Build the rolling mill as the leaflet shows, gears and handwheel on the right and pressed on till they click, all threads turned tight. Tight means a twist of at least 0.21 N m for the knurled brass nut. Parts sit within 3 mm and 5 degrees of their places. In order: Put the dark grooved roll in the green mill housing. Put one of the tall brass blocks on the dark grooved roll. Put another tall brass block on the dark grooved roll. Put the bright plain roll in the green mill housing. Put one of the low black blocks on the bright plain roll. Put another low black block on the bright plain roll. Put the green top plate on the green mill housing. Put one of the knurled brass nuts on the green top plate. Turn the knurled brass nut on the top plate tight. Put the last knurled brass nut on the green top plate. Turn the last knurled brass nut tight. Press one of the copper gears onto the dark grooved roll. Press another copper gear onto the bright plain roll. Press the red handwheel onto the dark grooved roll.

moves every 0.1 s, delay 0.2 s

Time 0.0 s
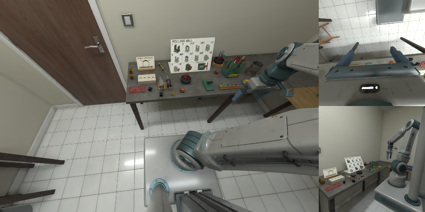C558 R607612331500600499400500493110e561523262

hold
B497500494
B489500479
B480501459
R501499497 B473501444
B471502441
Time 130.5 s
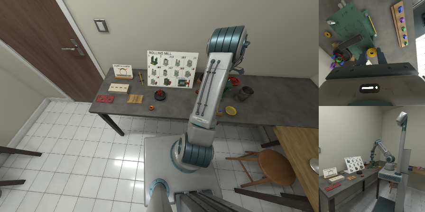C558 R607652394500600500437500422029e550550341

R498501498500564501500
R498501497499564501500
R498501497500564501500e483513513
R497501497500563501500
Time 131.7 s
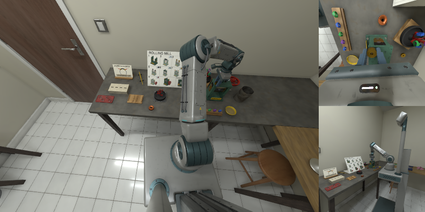C558 R608652394501600500522500597027e532565355

R497502498500564501500
R497503498500564501500e490518508
R497503498500564501500
R497503498500564501500e491519508
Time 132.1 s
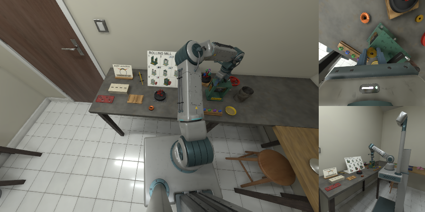C558 R608652395501600500590500543027e529572358

R497503498500559501500
R497503498500538501500
R497503498500516500500
hold
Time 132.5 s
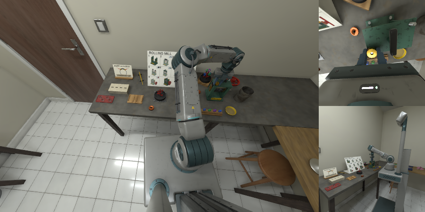C558 R608652394501600500596499473027e527577360

hold
R497503498499477501512
R497503498499453501500e503491496
R499501500500442500500
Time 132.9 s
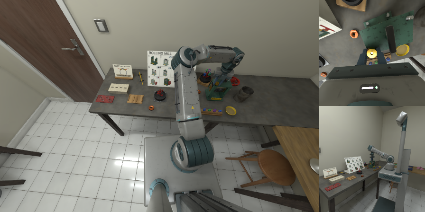C558 R608653394500600500598500478039e527577361

R499501502500441500500e505487494
R499500502500441500500
R499500502500440500500e507486493
R499500501500440500500
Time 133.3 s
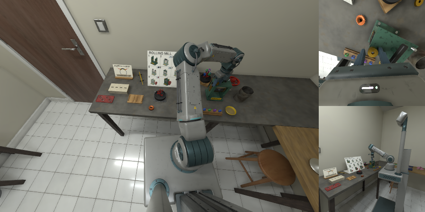C558 R607652394501600500581500558039e529571358

R500500501500441500500
R499500501500441500500e510486492
R500500500500441500500
R500500500500441500500
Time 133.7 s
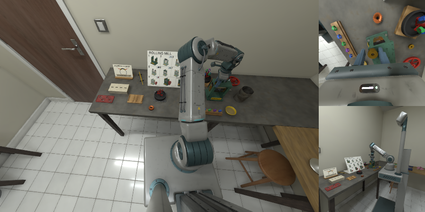C558 R607653394500600500520500598039e532566355

R500500500500441500500e511487492
R500500500500440499500
R500500500500440499500
R499500501500441500500e513489490
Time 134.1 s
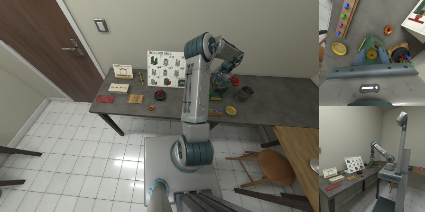C558 R607653394500600500431500572039e538559351

R501499500500441500500
R501499500500441499500
R500499500500441499500
R500500500500441500500e514492491
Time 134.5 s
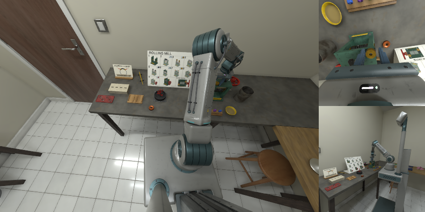C558 R607653394500600500400500495039e544554346

R500500500499441500500
R500500501500441499500
R500499500500448499482
R501499499500489500500
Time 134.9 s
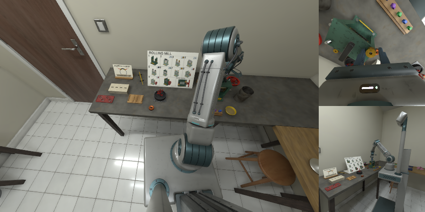C558 R607653394500600500438500421039e550550342

R499500498500533501500e490505507
R499500498500557501500
R499500498500562501500
R498500498500563501490
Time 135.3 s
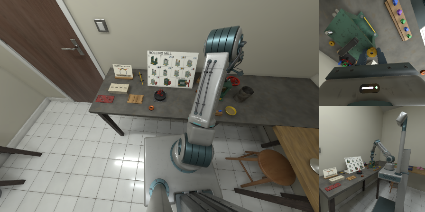C558 R607653394500600500423500437029e548551343

R498501497499562501500e482512513
R498501497499562501500
R497501497499563501500
R497501499500563501500
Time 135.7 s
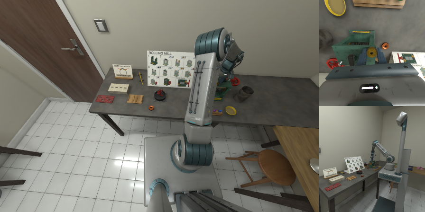C558 R608653394500600500400500508028e543554346

R497501499500562501500e484515512
R497501499500562501500
R497502499500563501500
R497502499500563501500e487516511
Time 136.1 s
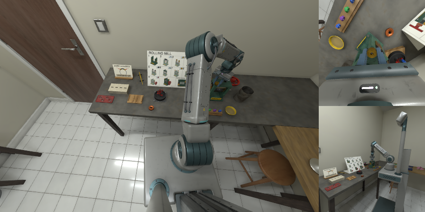C558 R608653394501600500443500582027e537559351

R497502498500562501500
R497502498500562501500
R497502498500563501500e488518509
R497502498500563501500
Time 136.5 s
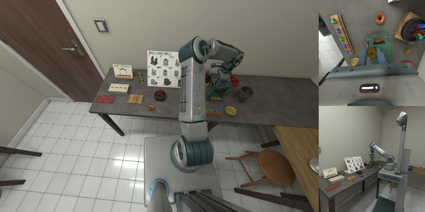C558 R608653394500600500537500593027e532567356

R497502498500562500500
R497502498500562500500e490517508
R497502498500563501500
R497502498500563501500e492519508
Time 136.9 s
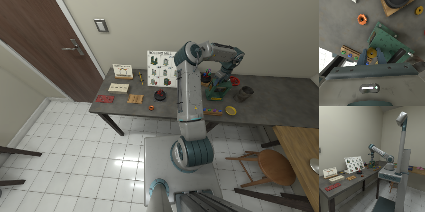C558 R608652395501600500595499531027e528573359

R497502498500562501500
R497502498500562501500
R497502498500558501500e494515505
R497502498500538501500
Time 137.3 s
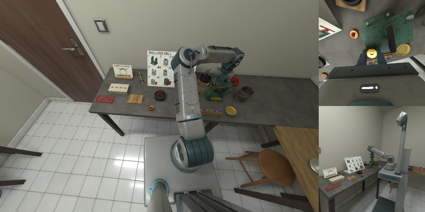C558 R608652394501600500584500446027e526579361

R497502498500516501500
hold
hold
R497502498500478501512
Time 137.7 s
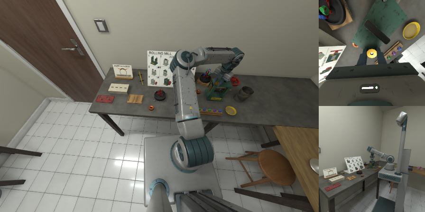C558 R608652395501600500562500422027e525582362

R497502498499454501500e501490496
R497502499500442501500
R498502501500441500500e503488495
R499502502500441500500
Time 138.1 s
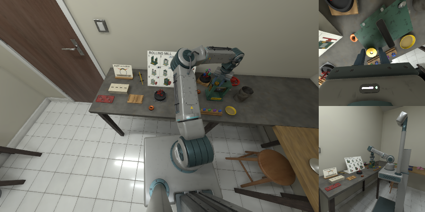C558 R608653394500600499589499454039e526580362

R499502503500441500500e505488495
R499502503501441501500
R500502502500441501500
R499502502500441500500e508487494
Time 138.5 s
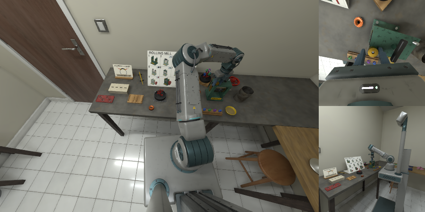C558 R607652394501600500589500545039e528572359

R499502502500441500500
R498501502500442500500
R498501501500441500500e509487493
R498501501500441500500
